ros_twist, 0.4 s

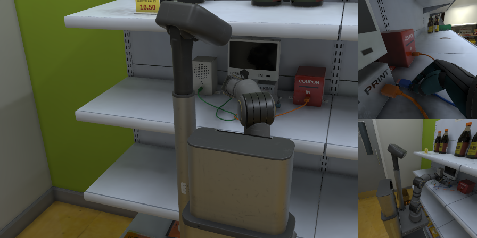R 523 51 11, 77 -4 -64, -6 -100 -1, 0, tips 13 31 105, 14 45 106, 5 37 57. Base. Camera -855 -177 593, 83 37 -42, 39 -92 -4

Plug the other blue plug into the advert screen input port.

twist: {linear: {x: -0.034, y: -0.001, z: 0.026}, angular: {x: 0.00, y: 0.00, z: 0.00}}
gripper: {position: 0.000}
thumb: {thumb_x: 0.000, thumb_y: 0.000, thumb_z: 0.000}
index: {index_x: 0.000, index_y: 0.000, index_z: 0.000}
middle: {middle_x: 0.000, middle_y: 0.000, middle_z: 0.000}
cmd_vel: {linear: {x: 0.000, y: 0.000}, angular: {z: 0.000}}
